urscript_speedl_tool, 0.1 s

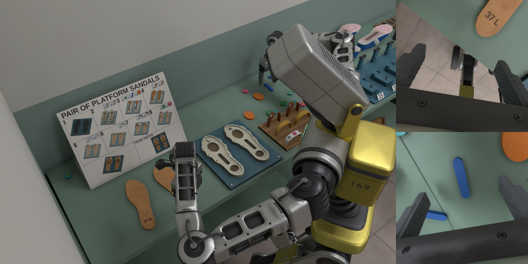R 312 1009 1379, 0 100 0, -89 0 -46, 90. L -55 960 688, 0 100 0, 48 0 88, 90. Base. Camera 1060, -2 70 72, 100 3 0

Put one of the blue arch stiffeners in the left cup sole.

speedl(in_tool([0.011, 0.000, 0.090, 0.00, 0.00, 0.00]), a=5) # right
rq_move(139) # right
speedl(in_tool([0.000, 0.000, 0.000, 0.00, 0.00, 0.00]), a=5) # left
rq_move(46) # left
set_base([0.000, 0.000, 0.00])
